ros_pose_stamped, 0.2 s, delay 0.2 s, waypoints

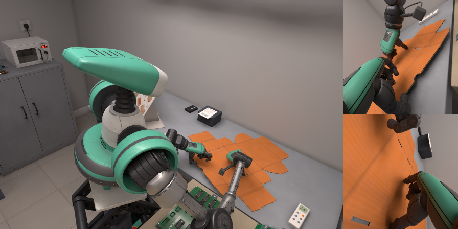R 577 -76 9, 50 -3 -87, 10 99 3, 71, tips 8 -10 122, 15 108 123, 6 44 75, -10 41 66, -22 39 60. L 416 6 22, 33 -15 -93, -81 46 -36, 29, tips 17 -16 107, 16 -77 108, 6 -44 74, -10 -40 66, -21 -39 60. Base. Camera -130 -663 843, 39 75 -54, 90 -44 5
right_pose: {position: {x: 0.5766, y: -0.0759, z: 0.0090}, orientation: {x: 0.053, y: 0.965, z: 0.001, w: 0.258}}
right_gripper: {position: 0.0708}
right_thumb: {thumb_x: 0.0082, thumb_y: -0.0099, thumb_z: 0.1216}
right_index: {index_x: 0.0151, index_y: 0.1080, index_z: 0.1227}
right_middle: {middle_x: 0.0059, middle_y: 0.0439, middle_z: 0.0747}
right_ring: {ring_x: -0.0102, ring_y: 0.0406, ring_z: 0.0664}
right_little: {little_x: -0.0216, little_y: 0.0392, little_z: 0.0598}
left_pose: {position: {x: 0.4164, y: 0.0058, z: 0.0224}, orientation: {x: -0.497, y: 0.848, z: -0.152, w: 0.106}}
left_gripper: {position: 0.0293}
left_thumb: {thumb_x: 0.0169, thumb_y: -0.0160, thumb_z: 0.1072}
left_index: {index_x: 0.0160, index_y: -0.0771, index_z: 0.1075}
left_middle: {middle_x: 0.0061, middle_y: -0.0437, middle_z: 0.0742}
left_ring: {ring_x: -0.0097, ring_y: -0.0404, ring_z: 0.0663}
left_little: {little_x: -0.0213, little_y: -0.0394, little_z: 0.0599}
base: {forward: 0.0000, left: 0.0000, turn_left: 0.000}

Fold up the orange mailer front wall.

right_pose: {position: {x: 0.5734, y: -0.0766, z: -0.0094}, orientation: {x: 0.045, y: 0.969, z: -0.009, w: 0.245}}
right_gripper: {position: 0.0668}
right_thumb: {thumb_x: 0.0175, thumb_y: -0.0082, thumb_z: 0.1226}
right_index: {index_x: 0.0241, index_y: 0.1088, index_z: 0.1218}
right_middle: {middle_x: 0.0062, middle_y: 0.0434, middle_z: 0.0755}
right_little: {little_x: -0.0210, little_y: 0.0391, little_z: 0.0608}
left_pose: {position: {x: 0.4396, y: 0.0079, z: 0.0524}, orientation: {x: -0.445, y: 0.871, z: -0.161, w: 0.130}}
left_gripper: {position: 0.0237}
left_thumb: {thumb_x: 0.0126, thumb_y: -0.0217, thumb_z: 0.1047}
left_index: {index_x: 0.0159, index_y: -0.0765, index_z: 0.1078}
left_middle: {middle_x: 0.0061, middle_y: -0.0437, middle_z: 0.0734}
left_ring: {ring_x: -0.0098, ring_y: -0.0399, ring_z: 0.0659}
left_little: {little_x: -0.0211, little_y: -0.0394, little_z: 0.0600}
base: {forward: 0.0001, left: 0.0000, turn_left: 0.000}
